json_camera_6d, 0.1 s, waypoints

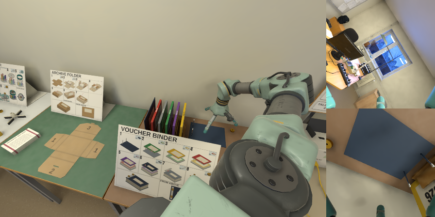R 301 84 849, 0 76 65, -97 -17 19, 142, tips 0 -109 127, 95 55 129, -95 55 129. L -471 244 -174, 40 39 -83, -2 -90 -43, 142, tips 0 109 127, 95 -55 129, -95 -55 129. Base. Head -49 40. Camera 724, 0 -76 -65
{"right": {"position": [0.301, 0.084, 0.849], "rotation": [-0.253, 0.626, -0.737, -0.967, -0.165, 0.192], "gripper": 0.142, "thumb": [0.000, -0.109, 0.127], "index": [0.095, 0.055, 0.129], "middle": [-0.095, 0.055, 0.129]}, "left": {"position": [-0.471, 0.244, -0.174], "rotation": [0.917, -0.189, 0.350, -0.022, -0.903, -0.430], "gripper": 0.142, "thumb": [0.000, 0.109, 0.127], "index": [0.095, -0.055, 0.129], "middle": [-0.095, -0.055, 0.129]}, "base": [0.000, 0.000, 0.000], "head": [-0.853, 0.704]}

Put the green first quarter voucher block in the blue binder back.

{"right": {"position": [0.301, 0.084, 0.849], "rotation": [-0.249, 0.627, -0.738, -0.969, -0.164, 0.188], "gripper": 0.142, "thumb": [0.000, -0.109, 0.128], "index": [0.095, 0.055, 0.129], "middle": [-0.095, 0.055, 0.129]}, "left": {"position": [-0.481, 0.201, -0.096], "rotation": [0.950, -0.193, 0.247, -0.169, -0.979, -0.113], "gripper": 0.142, "thumb": [0.000, 0.109, 0.127], "index": [0.095, -0.055, 0.129], "middle": [-0.095, -0.055, 0.129]}, "base": [0.000, 0.000, 0.000], "head": [-0.844, 0.704]}
